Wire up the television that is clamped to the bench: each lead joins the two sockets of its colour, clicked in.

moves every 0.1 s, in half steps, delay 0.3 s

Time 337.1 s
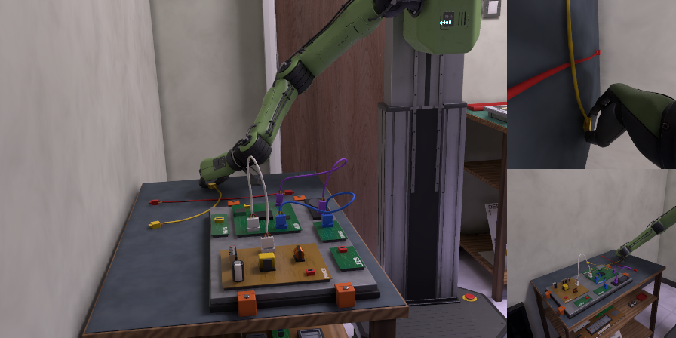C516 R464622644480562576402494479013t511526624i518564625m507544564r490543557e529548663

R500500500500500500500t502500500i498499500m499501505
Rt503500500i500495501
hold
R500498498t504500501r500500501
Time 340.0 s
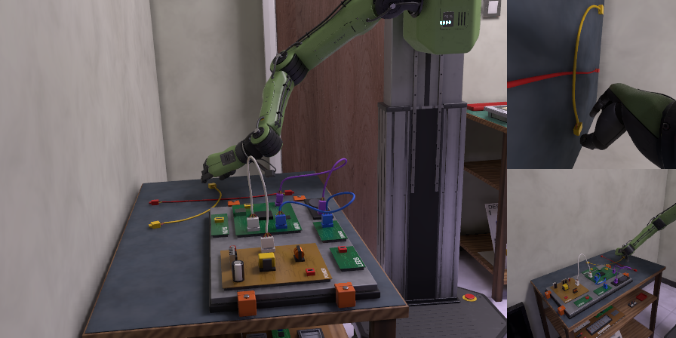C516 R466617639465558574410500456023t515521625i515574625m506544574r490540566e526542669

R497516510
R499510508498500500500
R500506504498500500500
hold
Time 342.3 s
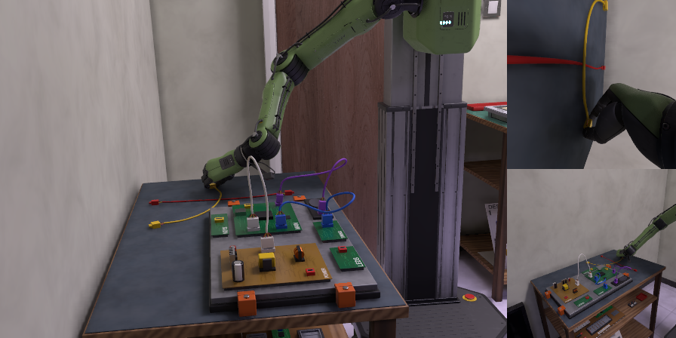C516 R465621642465561571411500455004t515533625i515562625m506544572r490540564e526543671

Rm500500497r500501497
hold
Rm500500497r500501497
hold
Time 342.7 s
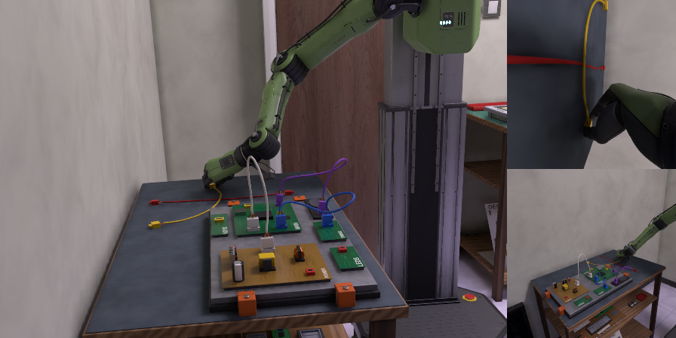C516 R465621642465561571411500455004t515534624i516562626m507544568r490540561e526543671

Rt503520493m500500497r500501498
hold
hold
R500492500m500501499r500501499e500492500
R500478500e500478500
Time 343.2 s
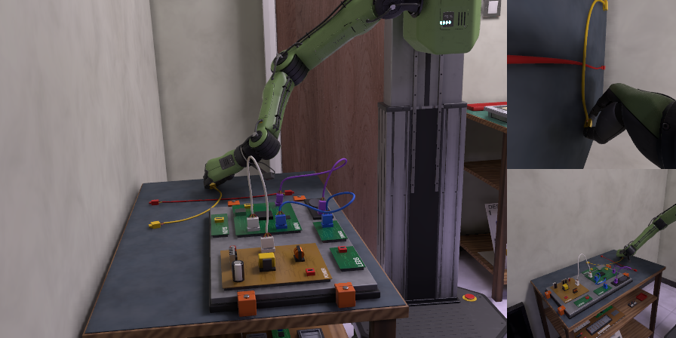C516 R465621642465561571411500455004t515534624i517562625m507544564r490542557e526543671

R500462500e500462500
R502448500e498452502
R502440502e496446502
R500444502t504520493e498448502
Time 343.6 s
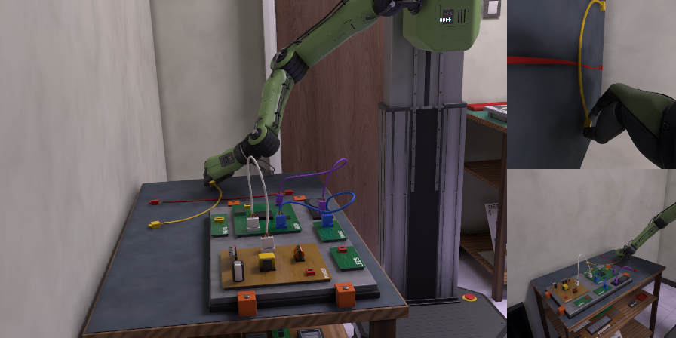C516 R465617641465561571411500455004t515534624i517562625m507545563r490543556e526539671

R500448500e498452500
R500452500e500454500
R500452500e500454500
R500452502e500454500
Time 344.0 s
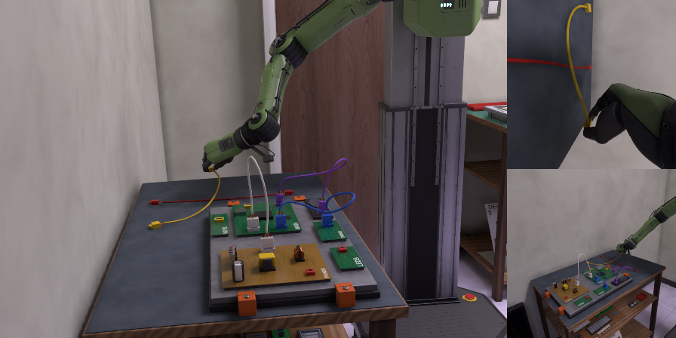C516 R465607642464561571411500455005t515534624i517562625m507545563r490543556e526530672

R500458500e502458498
R502470500e504468498
hold
hold
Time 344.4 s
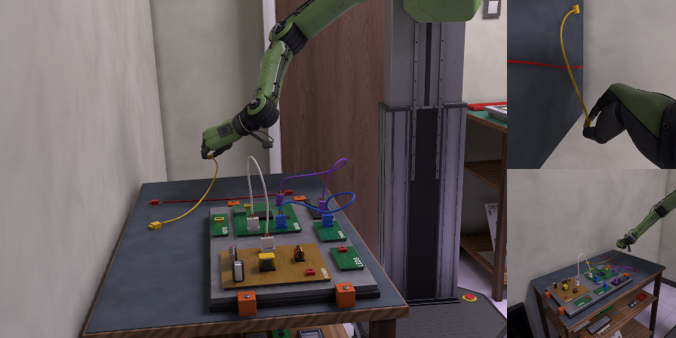C516 R465597642464561571411500455005t516534624i517562625m507545563r490543556e526518671

Rt504521493i501480493
hold
hold
R500498500
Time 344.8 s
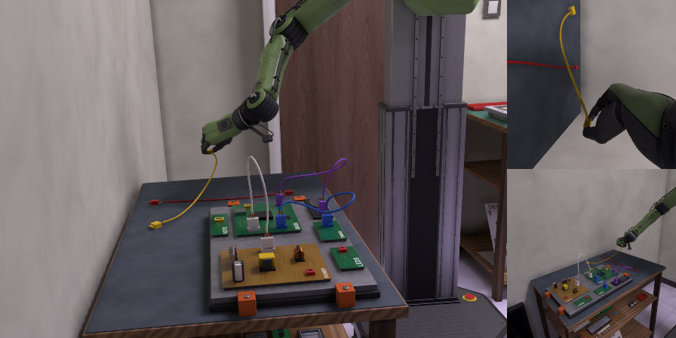C516 R465595642465562571411501455005t516534624i517562625m507545563r490543556e526516671

R500498500498502502500
R498498502491510505500t501519493
R498496504483522510500
R496494504469538521500
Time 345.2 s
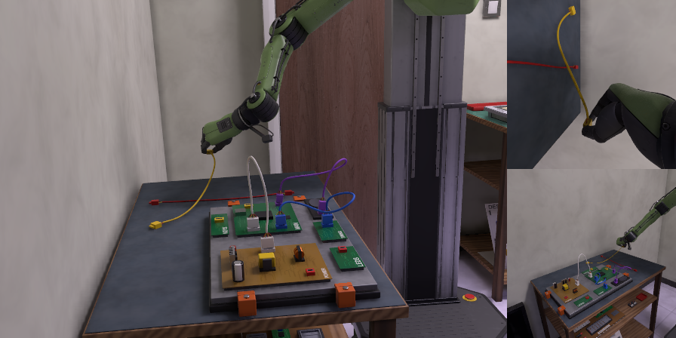C516 R465595642465562571411500455004t518535625i515563626m507545563r490543556e526516671

R496492504460550530500
R498490504454554533500
R500490502453554537500t500519493
R504492498453552539500
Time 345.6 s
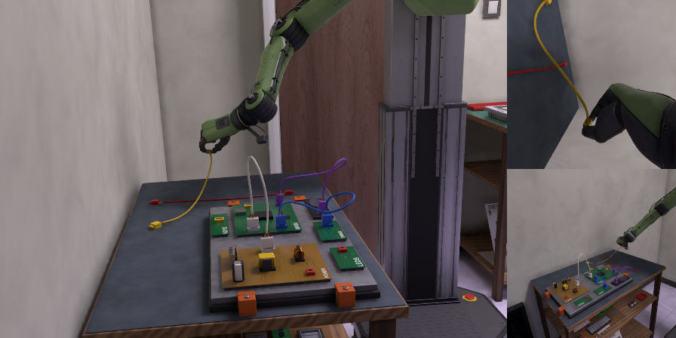C516 R465595642473571565404481480004t518534625i515563626m507545563r490543556e527518669

R509492493451550539500
R516494488449548540500
R523494478447544540500
R532496465445538540500
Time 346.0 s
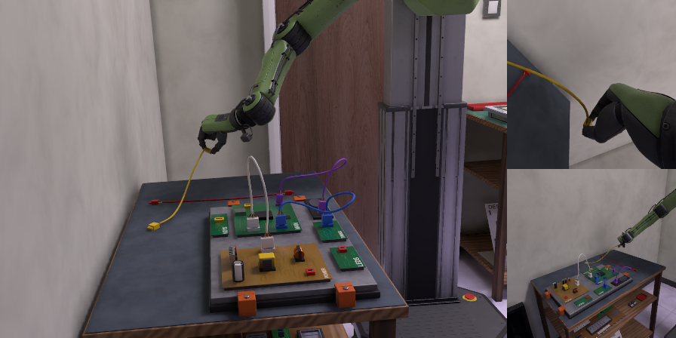C516 R465594641473583549414457526004t517535625i515563626m507545563r490543556e529521665

R544498451439532537500t500518493
R554500432436520531500
R564500417433508520500
R563500407439490507500
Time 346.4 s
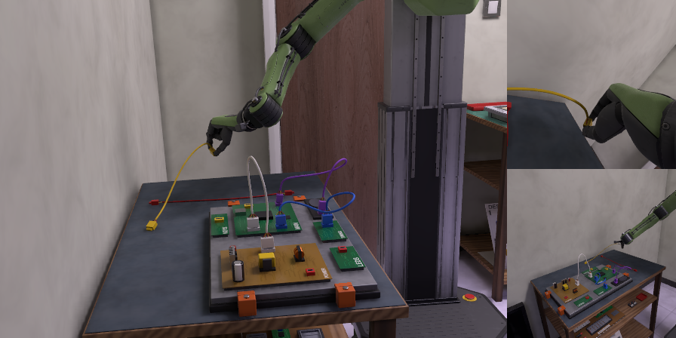C516 R471593633459588523440454565004t517534625i515562626m507545563r490543556e531524663

R558500400448474496500
R550500395459456487500
R541500392470440482500
R531502393482428484500
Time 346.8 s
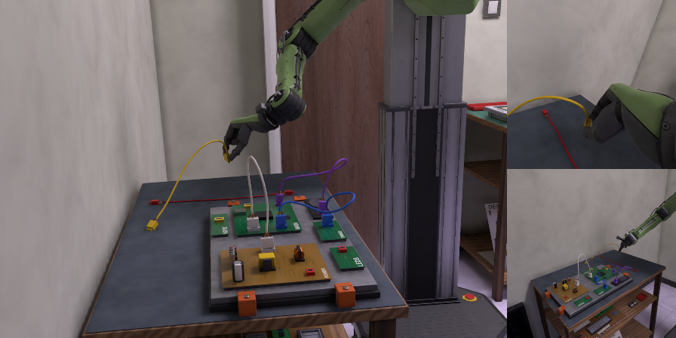C516 R483593613453587483439482577005t516534624i515562626m507545563r490543556e533525666

R522506398491422487500
R515514405501420492500
R510520413510424499500
R505526426517432508500
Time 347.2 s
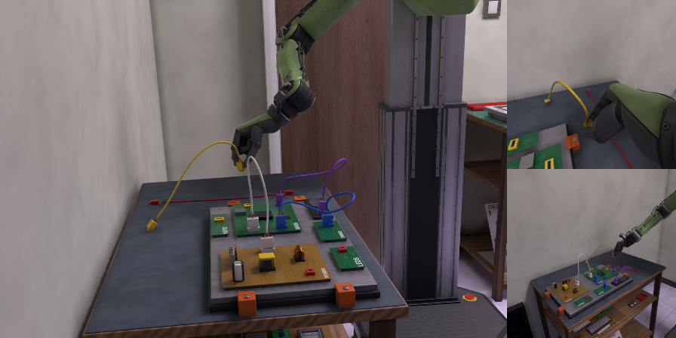C516 R491593590478586454410500543005t516534624i515562626m507545563r490543556e530522668

R499532441519444512500
R498540466517464508500t500519493
R497540488512484503500
R498526498506496501500
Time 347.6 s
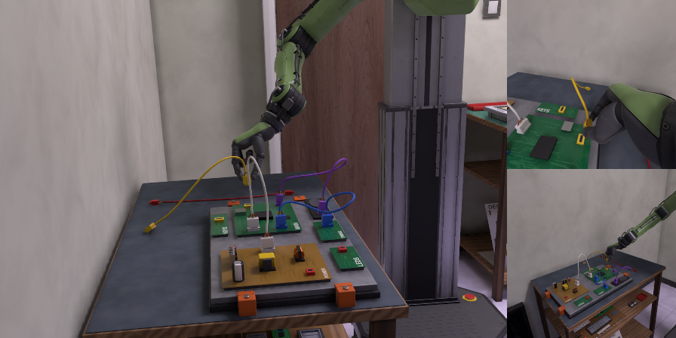C516 R493599574498590457400496496005t516534624i515562626m507545563r490543556e533526662

hold
hold
hold
hold
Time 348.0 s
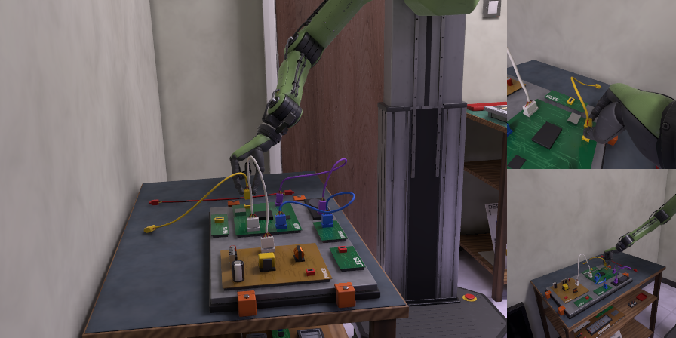C516 R493605573500592462401495488004t514534624i515562626m507545563r490543556e536530659

hold
hold
R502504502500504498500
R502508502498508496500
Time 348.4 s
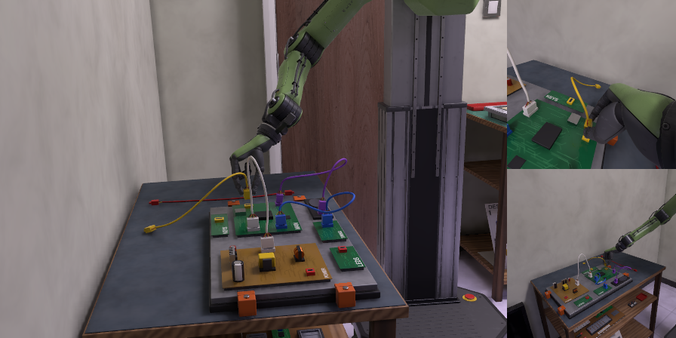C516 R492604573500592462401495489004t514534624i515562626m507545563r490543556e536530659

R504510502498510496500
R502510502498510496500
R502510500
R500508500
R500504500
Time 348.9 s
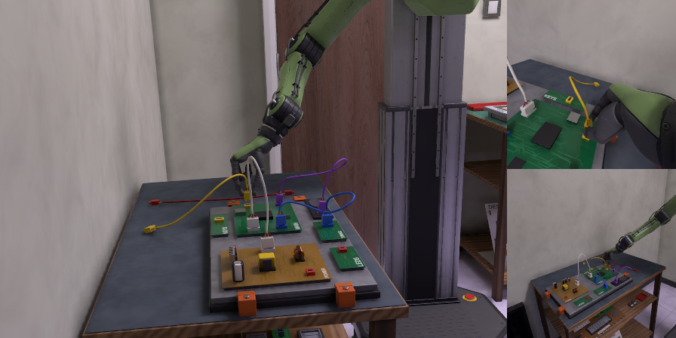C516 R493606573500592461400497493004t514534624i515562626m507545563r490543556e537531658

R500502500500500500500
hold
hold
hold
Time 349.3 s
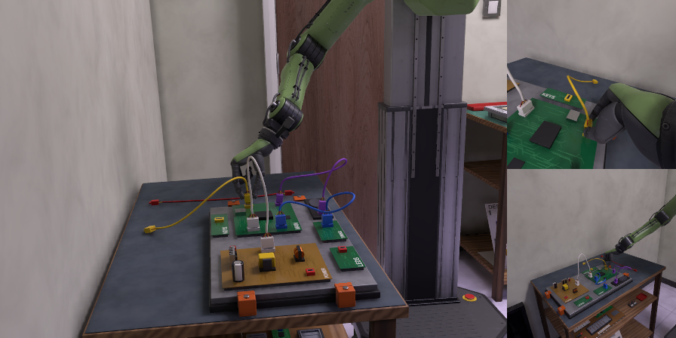C516 R493608573500592461400498496004t514534624i515562626m507545563r490543556e538532657

R500500500
R500502500
R500502498500498500500
R500502498500496500500
R502502498500502500500
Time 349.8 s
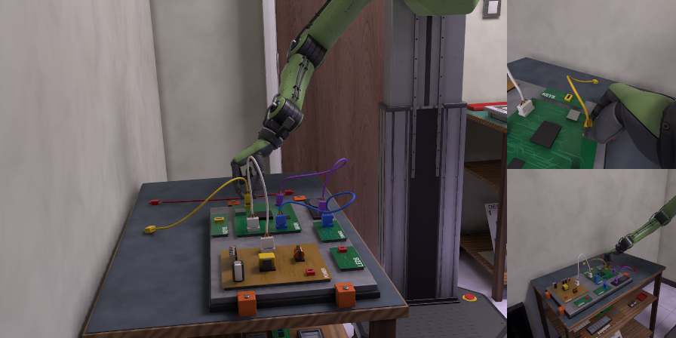C516 R493608573500592461400498496004t514534624i515562626m507545563r490543556e538532657

R504502498502510498500t503519493i504480492
R500504498500502500500
R496504500498490502500
R498502502500496500500
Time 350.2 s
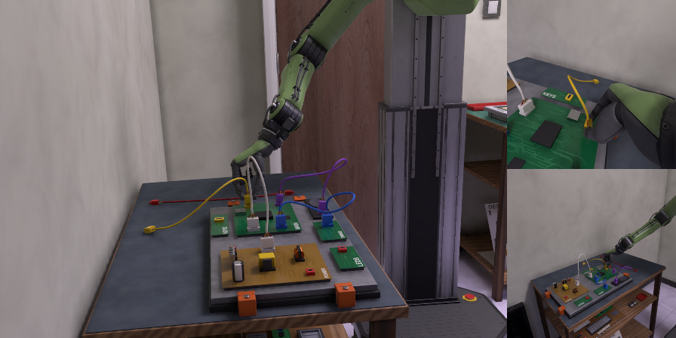C516 R493608573500592461400499497004t514534624i515562626m507545563r490543556e539532656

R502502500502508498500
hold
R498504498500498500500
hold
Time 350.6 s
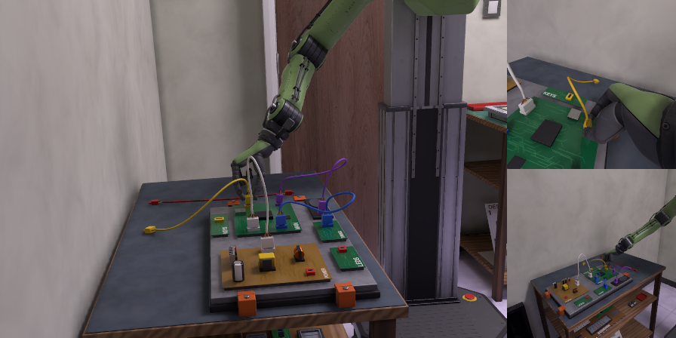C516 R493608573500592461400499496005t516533624i517561625m507545563r490543556e539532656

hold
hold
hold
hold
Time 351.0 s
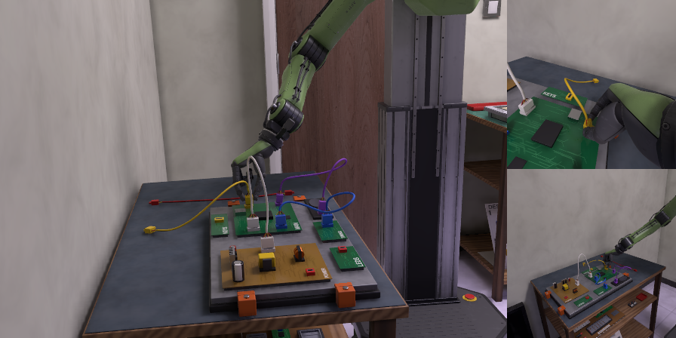C516 R493608573500592461400499496005t516534624i517562625m507545563r490543556e539532656

hold
hold
hold
hold
